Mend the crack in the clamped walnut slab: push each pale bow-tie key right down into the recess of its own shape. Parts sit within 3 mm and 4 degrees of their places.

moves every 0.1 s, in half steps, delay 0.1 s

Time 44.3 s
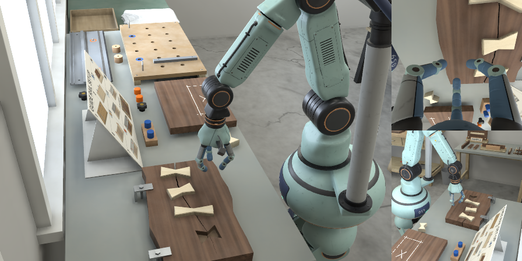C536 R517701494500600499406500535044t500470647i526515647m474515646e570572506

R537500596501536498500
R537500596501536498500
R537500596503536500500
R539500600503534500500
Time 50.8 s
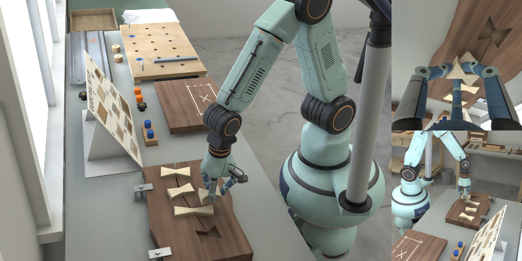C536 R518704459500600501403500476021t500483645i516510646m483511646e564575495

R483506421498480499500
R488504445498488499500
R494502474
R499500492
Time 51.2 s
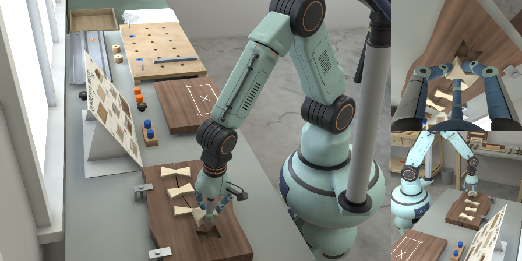C536 R515705443500600501407500464021t500483645i516510646m483511646e559580486

hold
hold
R508510486499498502500
R514520473498498503500
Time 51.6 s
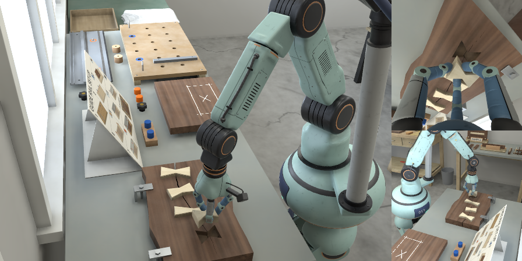C536 R515705443500600500407500464021t500483645i516510646m483511646e559580485

R513528472
R509532481498500503500
R503526492
R501516498
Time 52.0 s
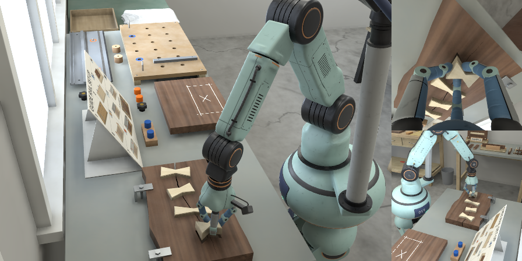C536 R517711438498600499407498463021t500483645i516510646m483511646e557582481

R500510500
R500510500
R500510500501500498500
R500508500502500497500
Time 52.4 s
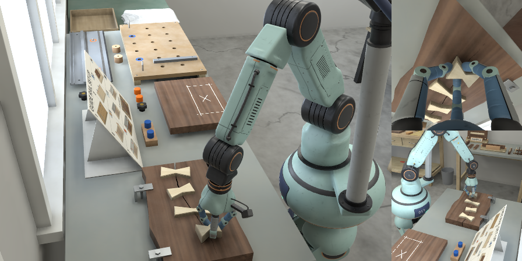C536 R517713438498600499407497463021t500483645i516510646m483511646e556583480

R499510502501500496500
R497514500
R500512500501500498500
hold
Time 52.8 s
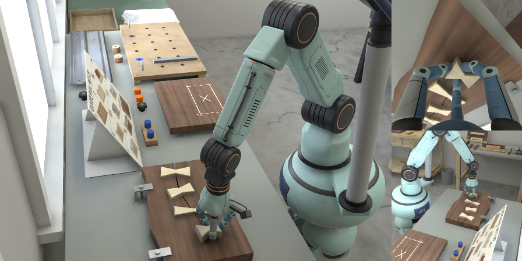C536 R517714438500600499407499463021t500482646i516509645m483510645e555584479

hold
R500504500t500511495i486492493m515492493
R500500500t500501500i499500500m501500500
R500500500t500498500i502501500m498501500
R500496500t500496500i503502500m497502500
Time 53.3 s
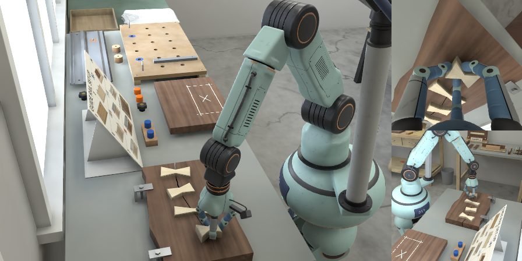C536 R517714438500600500407500463024t500480646i517509645m482510646e555584479

R500486500
R500474500m498501500
R502470501t500498500i501501500
R500472500t500498500i502502501
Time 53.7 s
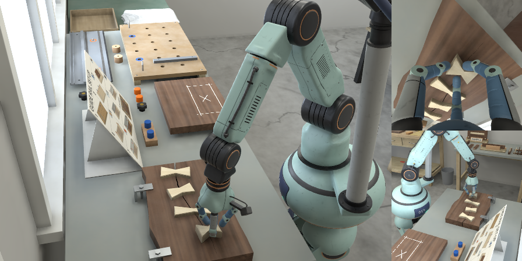C536 R517710438500600500407500463030t500477646i519511645m479512646e556583480

R500484500t500498500i502502501m499501500
Rt500498500i502502501
R500500500i502501501m499501501
hold
Rt500504501i497498501m503498501
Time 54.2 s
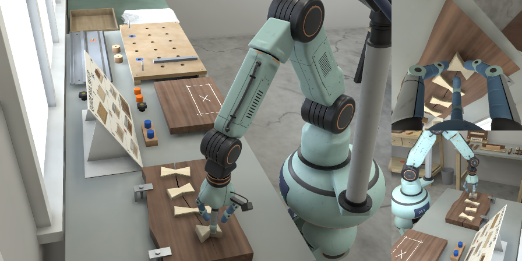C536 R517707438500600500407500463035t500474646i522513646m478513646e558581482

R498500499i496498500m504497500
R497500498t500504500i495497500m505497500
R492500497t500506500i495497500m505497500
R488500496t500506500i495497500m505497500
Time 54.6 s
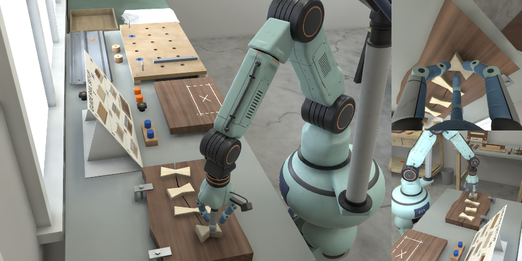C536 R517707437500600500407500463026t500478647i518511647m482510647e558582482

R486500495i495497500m505497500
R486500495t500506500i495497500m505497500
R489500495t500506500i495497500m505497500
R492502497t500506500i495497500m505497500
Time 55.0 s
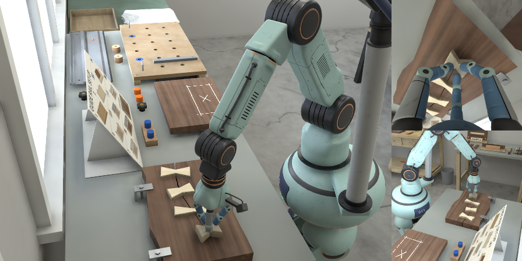C536 R514707436500600500407500463013t500485647i513507647m487507647e556583481

R497504498t500506500i495497500m505497500
R498504499t500506500i495497500m505497500
R500506500t500506499i495497499m506497499
R500508500t500505498i494496497m506497497
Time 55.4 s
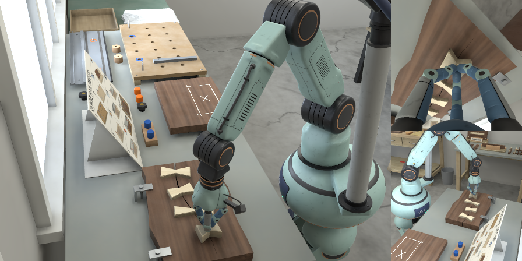C536 R513708436500600500407500463001t500492647i508505647m492504648e556583480

R500510500t500508496i490494494m510494494
R500512500t500505497i494496496m506496496
R502516501t500505498i494497497
R502520501t500510495i489493493m512493493
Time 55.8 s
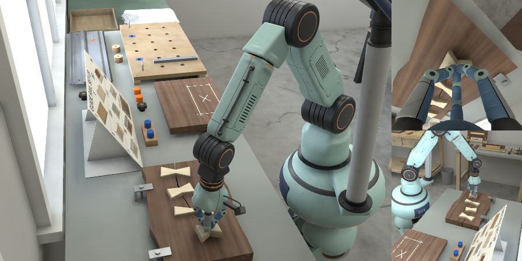C536 R513709436500600499407499463000t500493647i506504646m494504647e555584480

R502524501t500520487i475486481m525485481
R502528501t500529478i465479466m535479466
R500528500t500530477i464479464m536479464
R500524500t500529478i465479465
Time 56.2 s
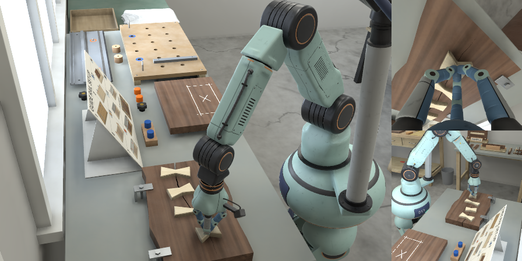C536 R513712436500600499407500463000t500495646i505504646m495504646e554585479

R502524501m535479465
R500528503
hold
hold
R500512503t500521486i471483475m529483475
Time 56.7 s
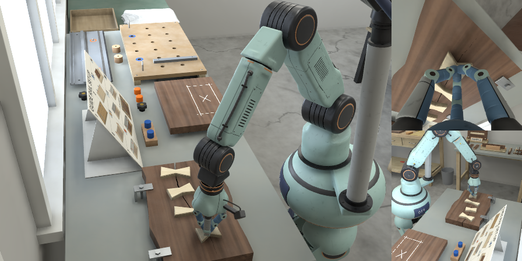C536 R513712436499600499407499463000t500495646i505504646m495504646e553585478

R500492503t500487505i503501502m497501502
R502460501t500441507i549528507m450528507
R502428501t500427501i563536501m437536501
R508416506t500441497i558534497m442534497
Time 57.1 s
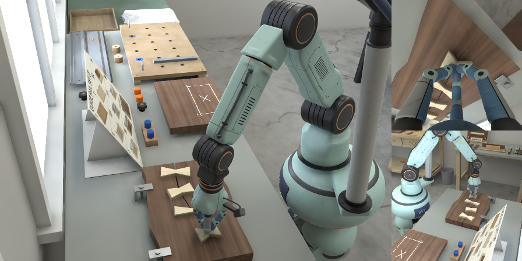C536 R513709436500600500407500463016t500480651i512507650m488507650e555584480

R513420512t500469492i533519492m468519492
R525428520
R538438530i505503498
R548448540m498501499
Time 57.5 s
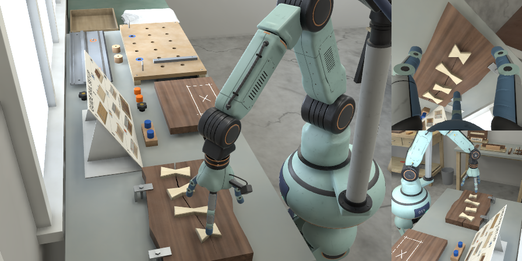C536 R516692439500600499407500463142t500419647i570540647m431540648e565576488

R551458542
R543470536
R531480525
R516492512
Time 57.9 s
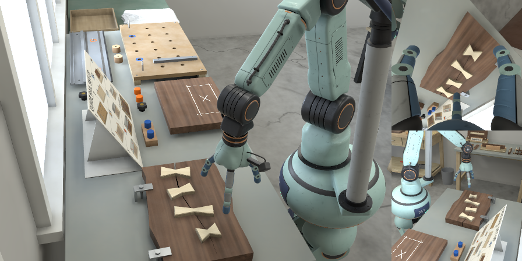C536 R526682447500600499407499463142t500417646i571541647m429541647e577570499

R505498504
hold
hold
Rt500501500
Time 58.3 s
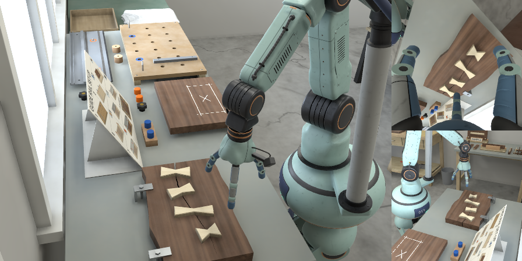C536 R528681449500600500407500463142t500417646i571541647m429541647e579570501

hold
hold
hold
hold
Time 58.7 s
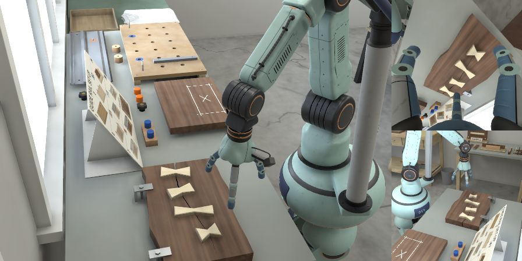C536 R528681449500600500407500463142t500418646i571541647m429541647e579570501

hold
hold
hold
hold
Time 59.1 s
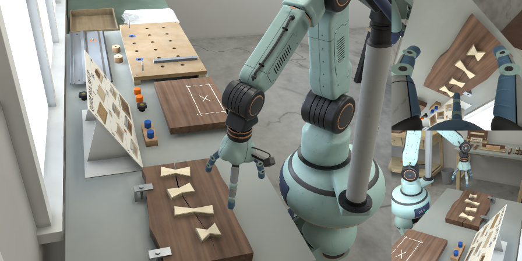C536 R528681449500600500407500463142t500418646i571541647m429541647e579570501

done
